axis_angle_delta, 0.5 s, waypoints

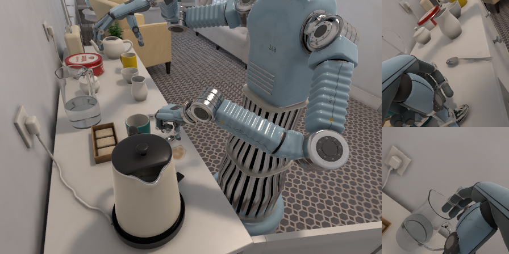R 570 -181 663, 0 0 -100, 100 0 0, 108, tips 16 23 126, 25 155 127, 7 155 127, -11 156 122, -28 156 103. L 471 40 422, -1 2 -100, -40 92 2, 50, tips 16 -54 128, 25 -120 127, 7 -120 127, -9 -63 71, -21 -61 62. Camera 657 616 902, -33 -73 -60, -92 38 4

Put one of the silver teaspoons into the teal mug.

right position: 0.0 0.0 0.0
left position: 0.2 -0.1 -0.6; rotation: 0.67 -0.24 0.70 0.1; gripper: 4.7; thumb: 0.0 -0.3 0.0; index: 0.0 0.0 0.0; middle: 0.0 -0.1 0.0; ring: 0.0 -0.1 0.0; little: 0.1 0.0 0.0
